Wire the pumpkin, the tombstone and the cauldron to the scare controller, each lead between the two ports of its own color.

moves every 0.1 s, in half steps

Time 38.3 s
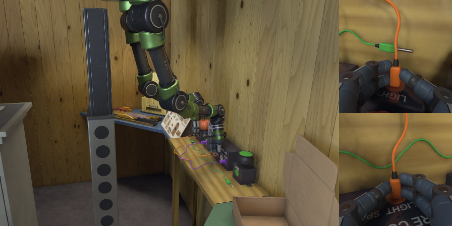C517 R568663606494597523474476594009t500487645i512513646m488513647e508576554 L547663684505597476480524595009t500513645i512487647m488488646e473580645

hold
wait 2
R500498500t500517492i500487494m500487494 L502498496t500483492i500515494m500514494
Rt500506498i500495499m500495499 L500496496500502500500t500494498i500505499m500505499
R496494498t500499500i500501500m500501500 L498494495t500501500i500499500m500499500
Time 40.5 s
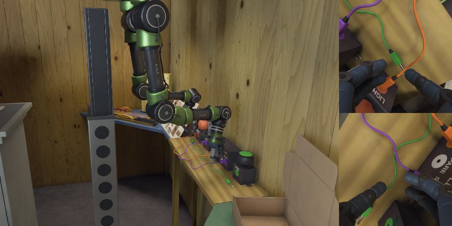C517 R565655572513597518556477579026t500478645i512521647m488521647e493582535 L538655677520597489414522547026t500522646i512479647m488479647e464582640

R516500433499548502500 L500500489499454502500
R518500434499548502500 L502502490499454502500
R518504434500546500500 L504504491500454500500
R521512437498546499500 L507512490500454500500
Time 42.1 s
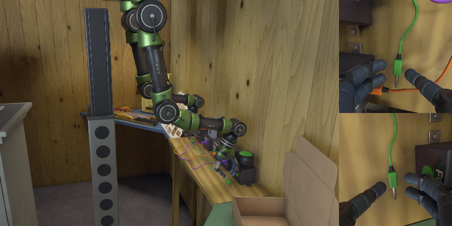C517 R575664549520598505595479524026t500478645i512521647m488521647e499581533 L541664674520598504404521481026t500522646i512479647m488479647e470581643

R498504499499500502500 L499504502499500502500
R498512499498498504500 L499512502500500504500
R498526499497498507500 L500526504499500508500
R500536500495498511500 L501536503500500511500
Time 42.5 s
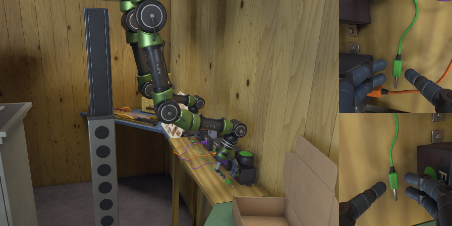C517 R575666549518598505595481525026t500478645i512521647m488521647e501581534 L541666674518598503403518481026t500522646i512479647m488479647e473581644

R500536500497498512500 L501536503498500510500
R500528500498500510500 L500528500499500508500
hold
hold
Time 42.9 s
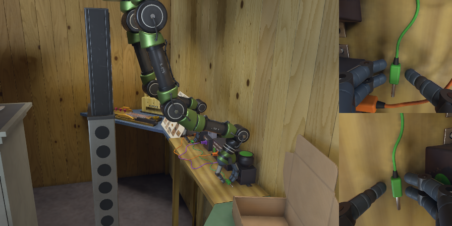C517 R575672549512599503596487525026t500478645i512521647m488521647e507579535 L541671674513599502403513481026t500522646i512479647m488480647e478579646

R498500499 L498500499m500499500
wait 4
L500500500
L499500502
hold
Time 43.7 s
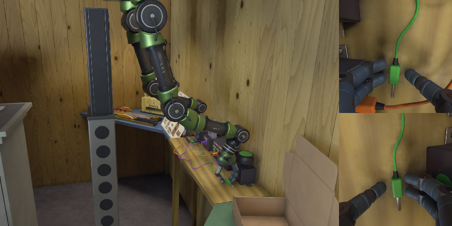C517 R574672549512599503596488525026t500478645i512521647m488521647e507579535 L541672675513599502403513481026t500522645i512479647m488479647e478579646

hold
R500500500t500504501i500494500m500494500 L502500501t500495500i500506499m500505500
R502500501
Rt500505500m500494500 L502500501t500495500i500506500m500505500
R500498500t500506500i500494500m500494500 Lt500495500i500505500m500505500
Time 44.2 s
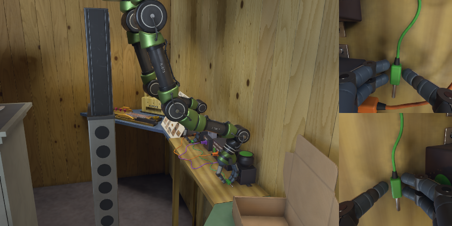C517 R575672549512599503596488525019t500481646i512517647m488517647e508579535 L542672675513599502403513481018t500518645i512483647m488483647e479579646

Rt500506500i500494500m500494500 L498498499t500495500i500505500m500505500
R498496499t500506500i500494500m500494500 Lt500495500i500506500m500505500
R496494498502500496500t500505498i500496498m500496498 L498498495t500496499i500504499m500503499
R496490498501498494500t500514493i500490495m500489495 L501498487t500488494i500510496m500510496
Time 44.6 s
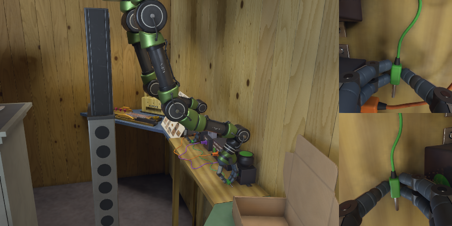C517 R575671549512599503596487525012t500485647i512513648m488513648e508579535 L542672675513599502403513481012t500515646i512487648m488486647e479579646

R496480498503488488500t500522488i500484492m500483492 L503498477t500480489i500516492m500516492
R496470498505478485500t500523487i500482491m500482491 L506494472t500477488i500518492m500518492
R494466499508468482500t500522488m500481491 L505488469501500498500i500518492m500518492
R492466499508460482500t500521489i500481492 L504482471500502496500
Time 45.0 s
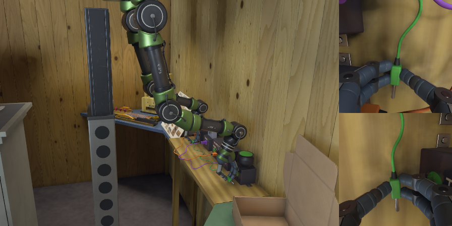C517 R575667549520598507592479535009t500487644i512513646m488513647e500581533 L543671671513599503403513481009t500513645i512487647m488487646e478579645

R492472499506456485500 L503470473502510490500
R495478498505454489500 L502460475502520486500
R496486498503454493500 L503452473502530481500
R496492498502454496500 L502452470500538480500
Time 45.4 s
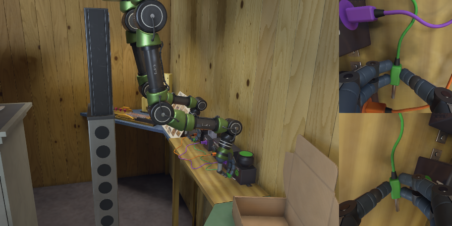C517 R574663549523596517577471556009t500487644i512513646m488513647e493582532 L544665666520598502403520491009t500513645i512487647m488487646e471581642

R496496500501454498500 L504458462501542483500
R496498500500454500500 L505468454499544487500
R496500500500454500500 L509480445500544491500
R496500500500452500500 L511488439500544496500
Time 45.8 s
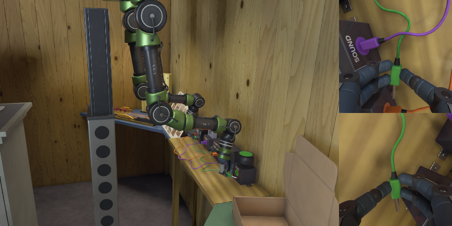C517 R574663549518596523559471575009t500487644i512513646m488513647e492582532 L545659659528596496405529515009t500513645i512487647m488487646e464582639

R496500500498452499500 L513494436499544497500
R494498499497452501500 L511498435500546500500
R494498499497454501500 L513498436500546500500
R496498500497454501500 L513498436500546500500
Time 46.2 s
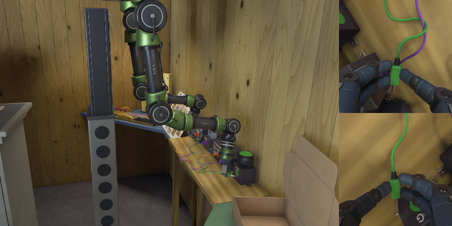C517 R573663550511596526535472589009t500487644i512513646m488513647e492582532 L548658647527596488413529540009t500513645i512487647m488487646e464582637

R496500500496454500500 L513498436500546500500
R497498503496454500500 L513500436500546500500
R495498502496452500500 L513500436499544502500
R496498500496452500500 L513498436501544503500
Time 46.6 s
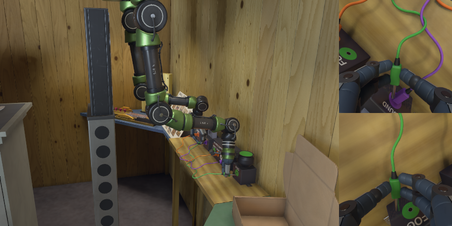C517 R572663550504596526513474596009t500487644i512513646m488513647e491582532 L550659638523596482425529560009t500513645i512487647m488487646e466582636

R497500501496452498500 L513498436501544503500
R497500501498454499500 L513502436502546501500
R497498501498462499500 L513508440504546502500
R497498501498470499500 L513512445504546502500
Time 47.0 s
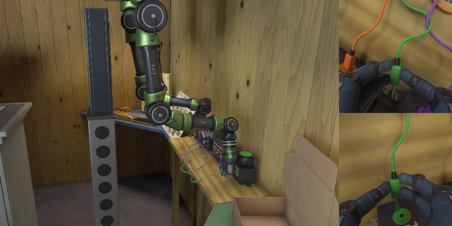C517 R572663550496597524483475595009t500487644i512513646m488513647e490582532 L553659625515596478446527580009t500513645i512487647m488487646e470581634

L509516454504544502500
L508518462502544501500
R498498499500498500500 L506516472502538501500
L502512481500528500500
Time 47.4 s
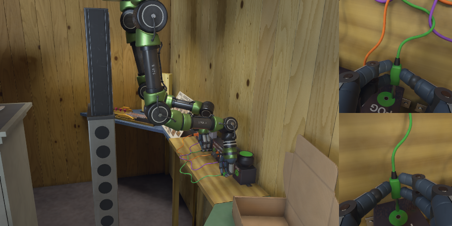C517 R572663550494597523476476594009t500487644i512513646m488513647e490582532 L554662618509597477466525591009t500513645i512487647m488487646e474581632

L500506489500516500500
Lt500479490i500519491
hold
hold
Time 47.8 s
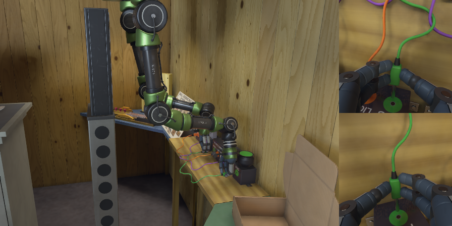C517 R572663550494597523475476594009t500487644i512513646m488513647e490582532 L554663616506597476475524594009t500513645i512488647m488487646e474580632

R504498502 L504498502501498498500
R509496504501498498500 L507496503501496498500
R514496504t500520490i500481491m500480491 L511496505
R514496504 L513498506
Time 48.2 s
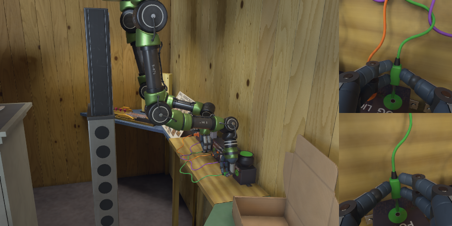C517 R573663550495597523475476594009t500487644i512513646m488513647e491582532 L556663617507597477474524593009t500513645i512488646m488487646e475580632

R514498504 L513500506
R514498504 L515500505
R517498505 L517498505
R521498507 L524498506
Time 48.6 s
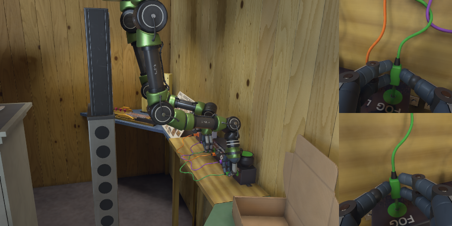C517 R576663551495597524474476594009t500486645i512513646m488512647e494582533 L559663618507597477474524593009t500513645i512488646m488487646e478579631

R527498508 L527498508
R529498508 L529498508
R535498511 L535496509
R535498511 L535498511
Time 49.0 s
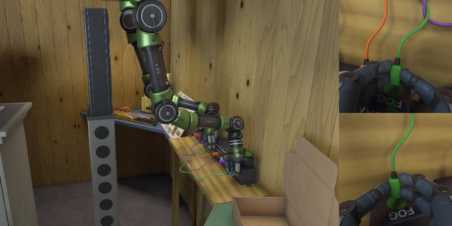C517 R579663552494597523475476594009t500486645i512513646m488512647e499581534 L562663619506597477474524593009t500513645i512488646m488487646e483578631

R536498512 L537498510
R533498510 L532500507
R525498507 L525498507
Rt500522489i500482492m500482492
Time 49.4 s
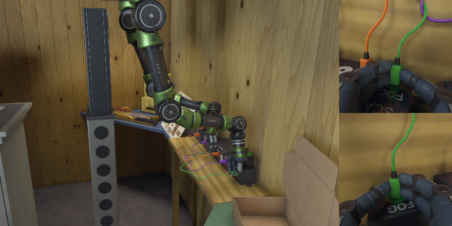C517 R582663553493597523475476594009t500486645i512513646m488512647e502580535 L564663619507597477475524594009t500513645i512488646m488487646e486577631

Lt500478489i500518492
hold
hold
R514498504 L516498503
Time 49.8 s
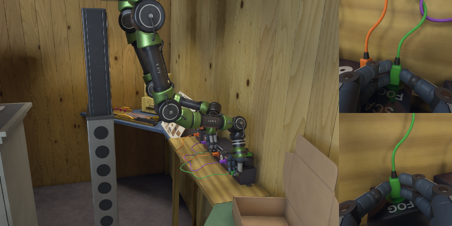C517 R582663553493597523474476594009t500487644i512513646m488512647e503580535 L564663619507597477475524594009t500513645i512487646m488487646e486577631

R507498503 L508498501
R504498502 L503498499
R502498501 L500498500
R502498501 L500498500
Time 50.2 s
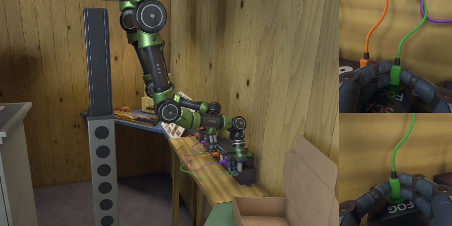C517 R582663552494597523474476594009t500487644i512513646m488512647e501581534 L564663619507597477474524594009t500513645i512488646m488487646e484578631

hold
hold
R501498503t500517492i500486494m500486494 L500498500500500500500t500483492i500514494m500514494
R499498502500500500500t500506498i500495499m500495499 Lt500494498i500505499m500505499
R498492499t500499500i500501500m500501500 L497492503t500501500i500499500m500499500
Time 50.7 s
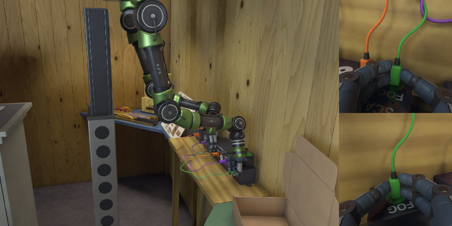C517 R582663553494597523475476594010t500486645i512513647m488513647e500581534 L564663619508597477475524594010t500514645i512487647m488487647e484578631

R495482496t500498500i500502500m500502500 L492482503t500502500i500498500m500498500
R484466491t500497500i500503500m500503500 L479466502t500503500i500497500m500497500
R469450486t500496499i500504499m500504499 L466450498t500504499i500496499m500496499
R449444482t500495500i500506500m500507500 L447444492t500505500i500494500m500494500
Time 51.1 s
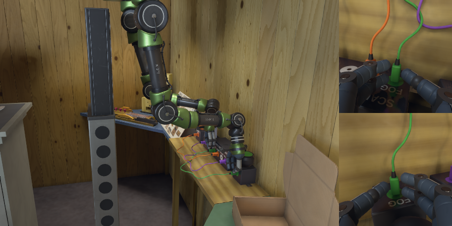C517 R579657551494597523475476594018t500482645i512517646m488517647e497581533 L561657619508597477474524594018t500518645i512483647m488483647e479579632

R435444480m500505500 L434444486
R432450481t500497501 L430450485t500503501m500497500
R437458483 L437458485
R453468488 L453470488500500500500
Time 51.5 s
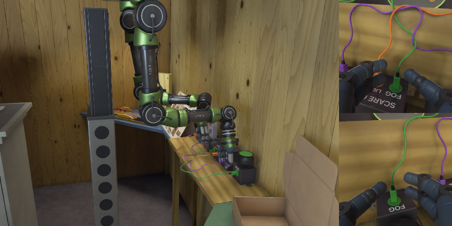C517 R569649548494597523474476594025t500479645i512520647m488520647e485583530 L551649617508597477474524594025t500521645i512480647m488479647e468582633

R468478493 L467480490
R482488496 L483490495
L492494499
L496498500
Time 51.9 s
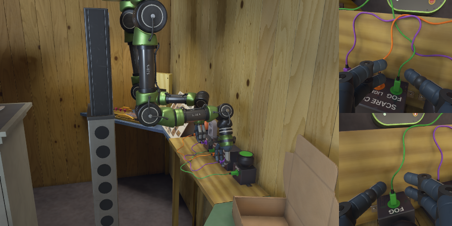C517 R565647547494597523475476594025t500478645i512521647m488521647e481583529 L547647616508597477474524594025t500522645i512479647m488479647e464582634

hold
hold
hold
hold
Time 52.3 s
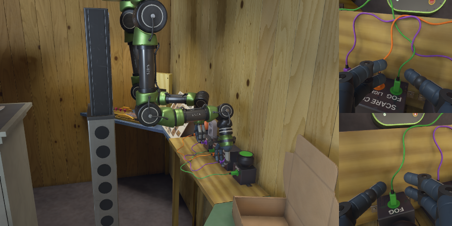C517 R565647547494597523475476594025t500478645i512521647m488521647e480583529 L547647616508597477474524594025t500522645i512479647m488479647e464582634

hold
hold
hold
